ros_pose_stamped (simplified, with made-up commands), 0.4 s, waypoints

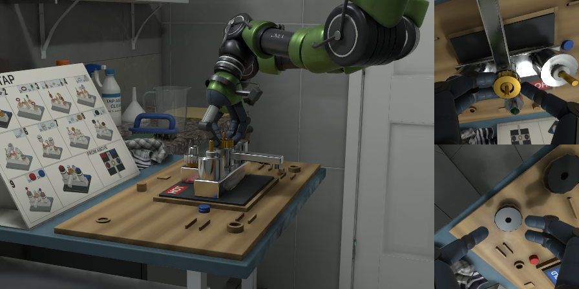R 565 -279 50, 0 0 -100, -86 51 0, 49, tips 0 -34 131, 12 33 132, -12 33 132. L 477 -4 112, 0 -1 -100, 30 95 -1, 31, tips 0 26 130, 12 -22 131, -12 -22 130. Base. Camera 53 1174 379, 34 -92 -21, -94 -35 0
right_pose: {position: {x: 0.5654, y: -0.2793, z: 0.0504}, orientation: {x: -0.497, y: 0.868, z: 0.001, w: 0.002}}
right_gripper: {position: 0.0494}
right_thumb: {thumb_x: 0.0000, thumb_y: -0.0338, thumb_z: 0.1309}
right_index: {index_x: 0.0115, index_y: 0.0327, index_z: 0.1323}
right_middle: {middle_x: -0.0115, middle_y: 0.0327, middle_z: 0.1321}
left_pose: {position: {x: 0.4774, y: -0.0035, z: 0.1124}, orientation: {x: 0.152, y: 0.988, z: -0.004, w: 0.002}}
left_gripper: {position: 0.0310}
left_thumb: {thumb_x: 0.0000, thumb_y: 0.0263, thumb_z: 0.1299}
left_index: {index_x: 0.0115, index_y: -0.0220, index_z: 0.1309}
left_middle: {middle_x: -0.0115, middle_y: -0.0217, middle_z: 0.1304}
base: {forward: 0.0000, left: 0.0000, turn_left: 0.000}

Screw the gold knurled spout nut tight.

right_pose: {position: {x: 0.5655, y: -0.2788, z: 0.0504}, orientation: {x: -0.497, y: 0.868, z: 0.001, w: 0.002}}
right_gripper: {position: 0.0488}
right_thumb: {thumb_x: 0.0000, thumb_y: -0.0346, thumb_z: 0.1310}
right_index: {index_x: 0.0115, index_y: 0.0319, index_z: 0.1323}
right_middle: {middle_x: -0.0115, middle_y: 0.0330, middle_z: 0.1322}
left_pose: {position: {x: 0.4775, y: -0.0033, z: 0.1136}, orientation: {x: 0.379, y: 0.925, z: -0.001, w: -0.001}}
left_gripper: {position: 0.0138}
left_thumb: {thumb_x: 0.0000, thumb_y: 0.0162, thumb_z: 0.1239}
left_index: {index_x: 0.0115, index_y: -0.0153, index_z: 0.1276}
left_middle: {middle_x: -0.0115, middle_y: -0.0159, middle_z: 0.1275}
